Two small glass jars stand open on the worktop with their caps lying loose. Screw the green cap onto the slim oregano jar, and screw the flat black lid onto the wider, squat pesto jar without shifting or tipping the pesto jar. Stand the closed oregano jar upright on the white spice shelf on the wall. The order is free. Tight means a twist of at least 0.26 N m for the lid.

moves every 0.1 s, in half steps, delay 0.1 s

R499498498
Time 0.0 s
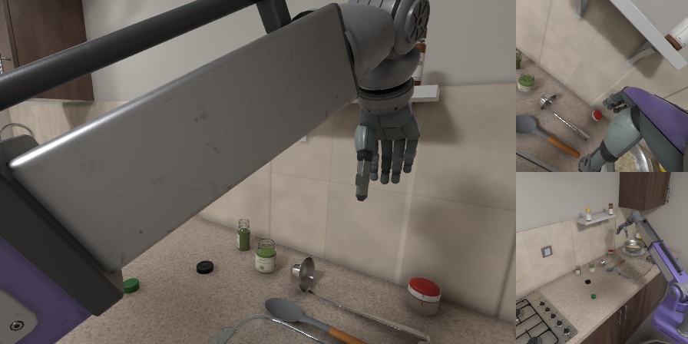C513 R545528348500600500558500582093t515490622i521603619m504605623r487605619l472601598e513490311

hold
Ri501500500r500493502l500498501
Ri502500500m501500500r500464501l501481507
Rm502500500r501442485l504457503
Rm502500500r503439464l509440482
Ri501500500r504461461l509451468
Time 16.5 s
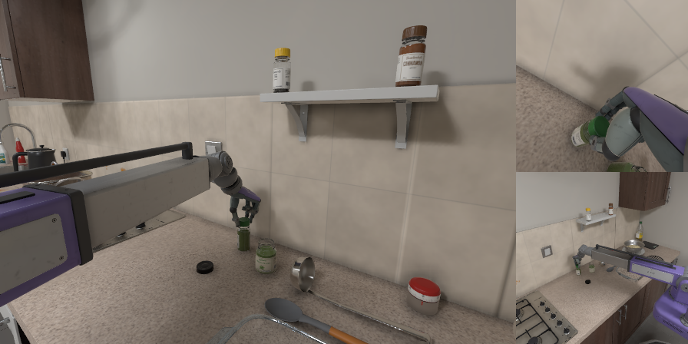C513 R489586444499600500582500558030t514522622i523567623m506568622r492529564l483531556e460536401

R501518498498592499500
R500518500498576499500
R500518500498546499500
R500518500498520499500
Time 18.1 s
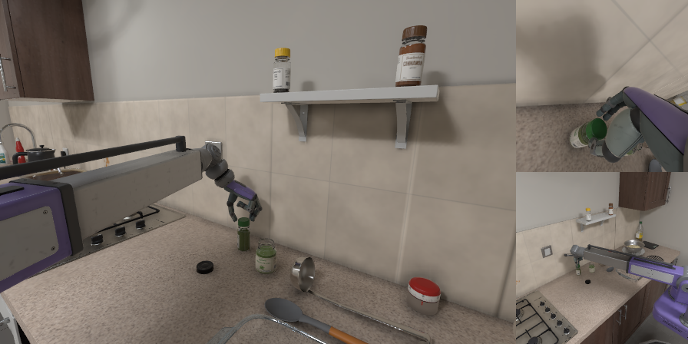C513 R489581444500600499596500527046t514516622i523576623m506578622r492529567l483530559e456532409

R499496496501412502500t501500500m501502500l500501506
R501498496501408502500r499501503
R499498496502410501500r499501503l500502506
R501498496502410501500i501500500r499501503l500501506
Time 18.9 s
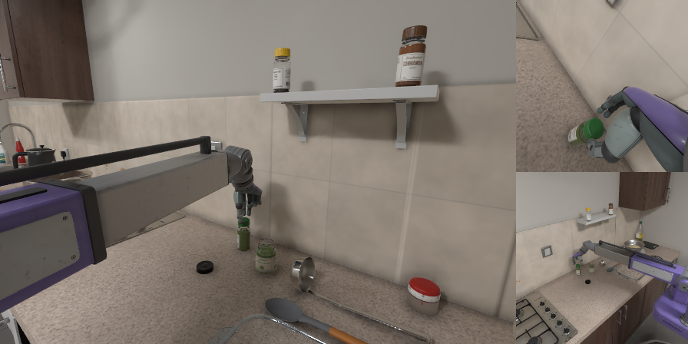C513 R489581443500600499507501600049t515516622i524579623m507580622r491531577l481532569e479532393

R499498498501420502500r500500501
R499498496501432502500l501500501
R499498496501458502500
R501498496
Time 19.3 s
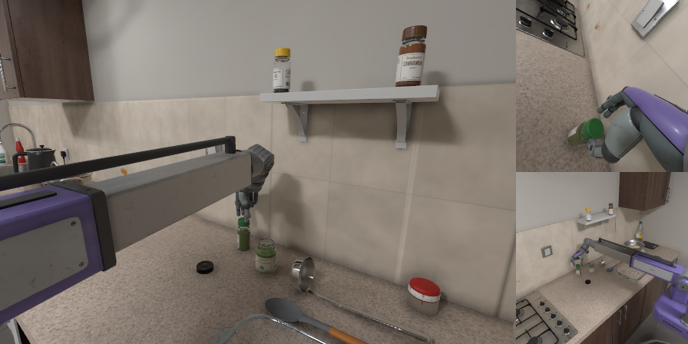C513 R489581443500600500463500593049t515516622i524579623m507580622r491531578l482532571e490532396

hold
hold
R501508496t500503500i500496500m500497500
R501518496t500504500i500495500m500496500
R501516496498500499500i500495500m500496500
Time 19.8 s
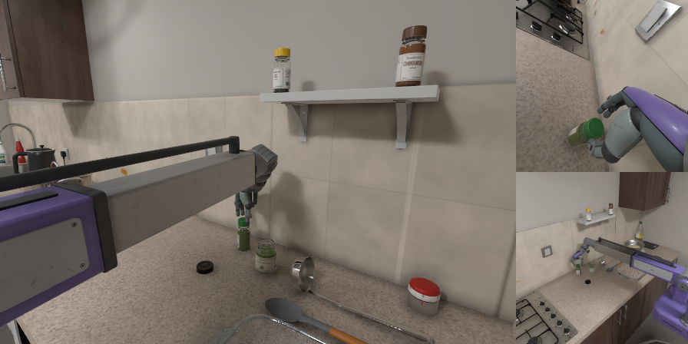C513 R489582443500600500462500592046t515517622i524578623m507578622r492531578l482532571e491534397

Ri500495500m500496500
Ri500495500m500496500
Rt500502500i500495500m500496500
Rt500504500i500495500m500496500
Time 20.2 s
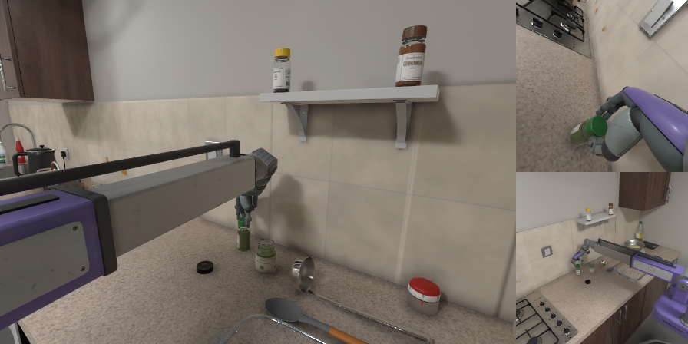C513 R489584443500600499462501592038t515520622i524571623m507573622r492531578l482532571e491534397

Ri500495500m500496500
Rt500499500i499500500m500496500
Rt500502500i499498500m499500500
Rt502517496i499491498m499495498r500499498l501500498
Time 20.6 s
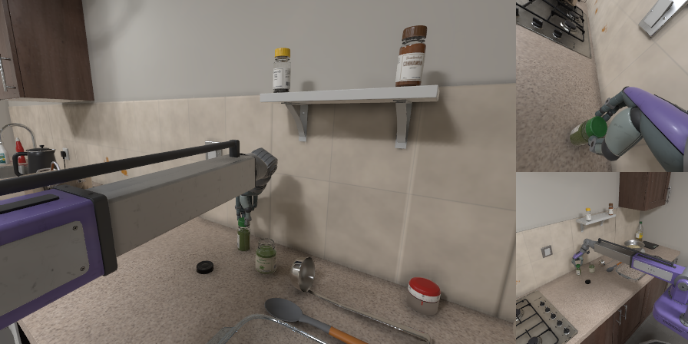C513 R489584443500600499462501592035t515519622i524569623m507570623r492531578l482532571e491534397

Rt503531490i498484496m499488496r500499496l501499496
Rt504534487i498481495m500484494l502499496
Rt504534487i497480495m500483494r500499496l502499496
Rt504534486i497479494r500499496l502500496
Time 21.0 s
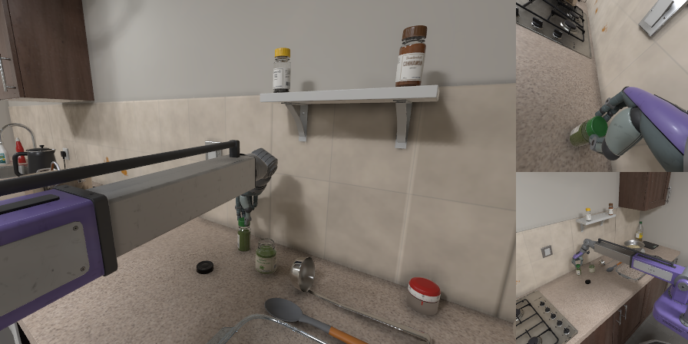C513 R489584443500600499462501592030t515523622i524568623m506569622r492530575l483531567e491534397

R499502498r500499496l501499496
R499512498r500499496l501499496
R499520498500512500500r500499496l501499496
R501522498500534500500t505538484i497478494m499482493r500499496
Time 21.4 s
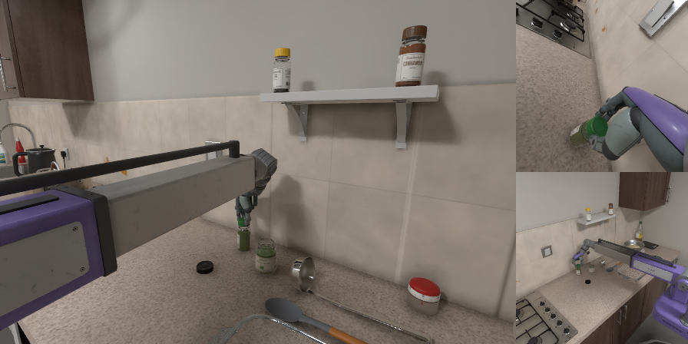C513 R489585443500600499462501593030t514523622i524567623m506568622r492529571l484530561e490535397

R501522498500558500500i497479494r500499496
R502520499500576500500r500499496l500501499
R502522499498584499500t507538484r500500496l500501499
R502522501498588499500
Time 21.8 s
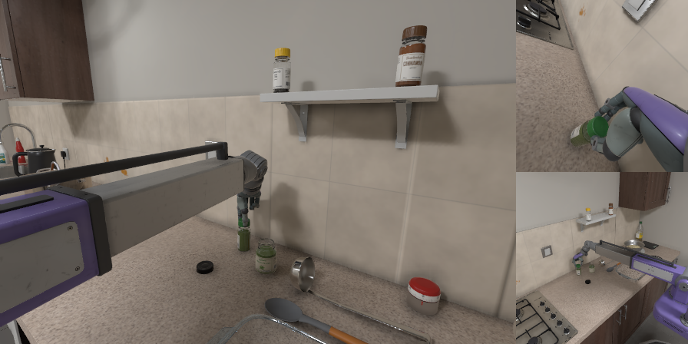C513 R489585443499600500502500600029t512523621i525566623m506568622r492528567l484530558e479535393

R501522498498588499500
R501522498498590499500
R501522498498590499500r500500497l500501500
R502522499498590499500
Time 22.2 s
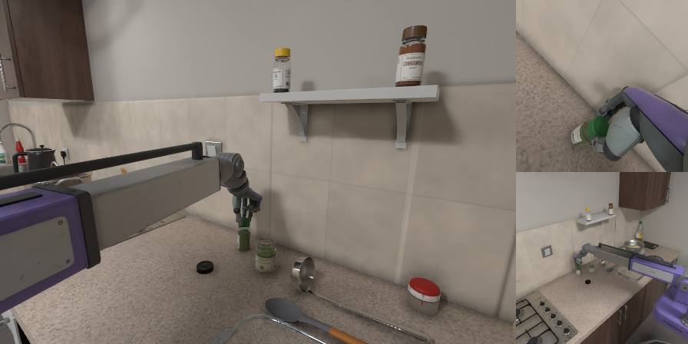C513 R489585443499600500557501582029t511523621i525566623m506569622r492528566l483531557e465535396

R501522498498590499500
R501522498496590499500
R501524498496584499500
R501522498498574499500
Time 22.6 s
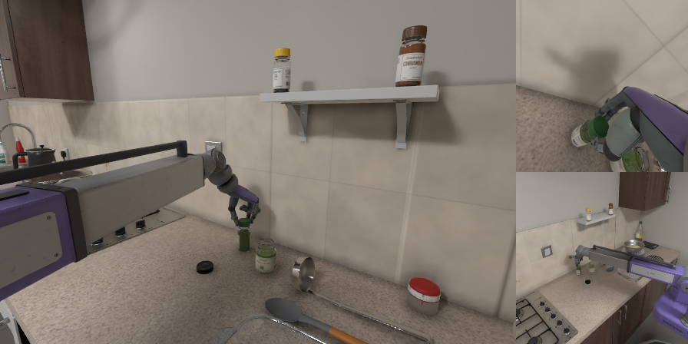C513 R489585443499600500593501536029t511523621i525566623m506569622r492528564l483531557e456536407

R501522498498554499500
R501522498498530499500
R499522498498510501500
hold
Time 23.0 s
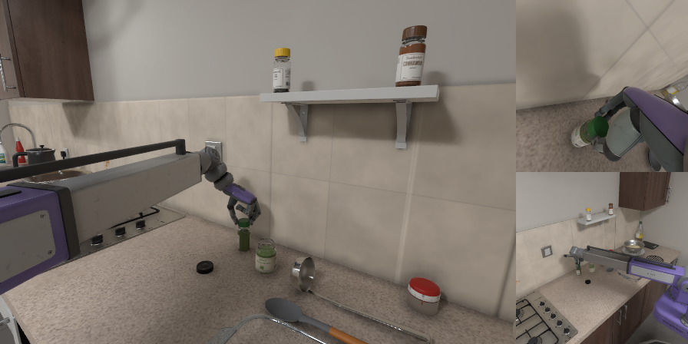C513 R489585443500600500600500505029t511523621i525566623m506569622r492528564l483531557e454536413

hold
R500500500499494502500t506529490i497484496m500486495
R498500499498490501500t502510498i499495499m500495499r500500499
R498502499499490502500t499500500i500501500m500501500r500500501
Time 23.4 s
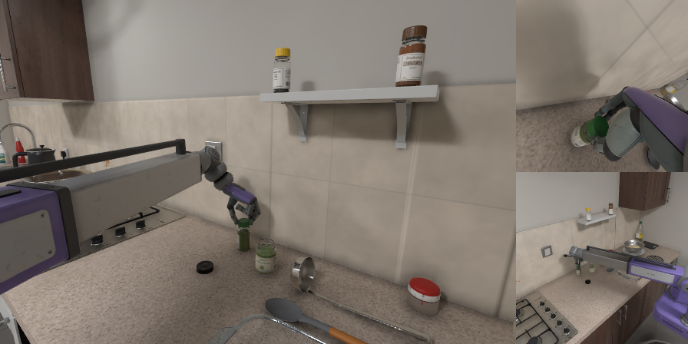C513 R489585443500600500600500508030t512523621i525567623m506569622r492528564l483531557e455535413

R499502498500492500500t499500500r499500500
Rt500500499m500501500r500500499
Rt500500499i500500499r500500499
Rt500498500i500502500m500502500
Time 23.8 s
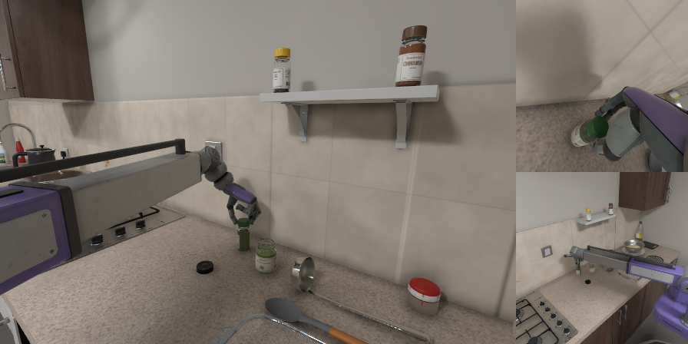C513 R489585443500600499599500512034t511521621i525569623m506571623r492528565l483531557e454535412

R501496498t501494500i499509500m500507500r500500503l500499504
R501484496499490502500t503492501i499513500m500512500l500500504
R501472496499476502500t503495501i499509500m500508500r499502507l500500509
R501476496502450501500t503499501i499503500m500503500r499501506l500500505
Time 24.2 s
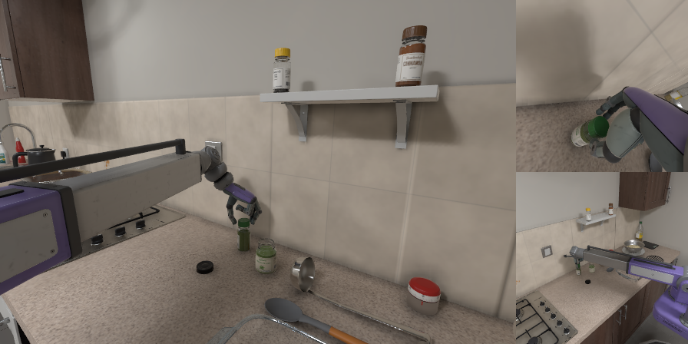C513 R489584443499600499599501516050t513515622i525579623m506580623r492528568l483531560e455533410

R499488498502428501500m500498500l500501508
R499498496502414501500r500501503l500501506
R501498496502410501500r500501503l500501505
R501498496502408501500r500501503
